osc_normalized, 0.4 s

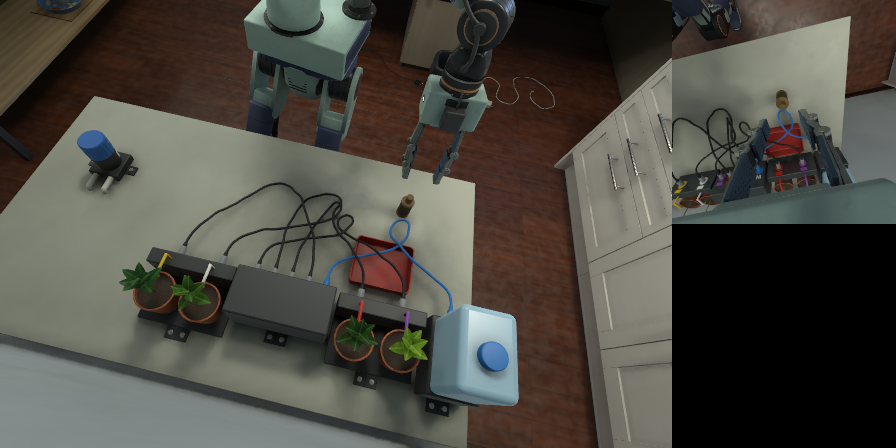R 327 428 157, 20 4 -98, -21 98 0, 53. Base. Camera 790 371 703, -45 -10 -89, -37 93 8

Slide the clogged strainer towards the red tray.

[-0.162, -0.025, 0.294, 0.005, -0.002, 0.000, 0.13, 0.000, 0.000, 0.000]
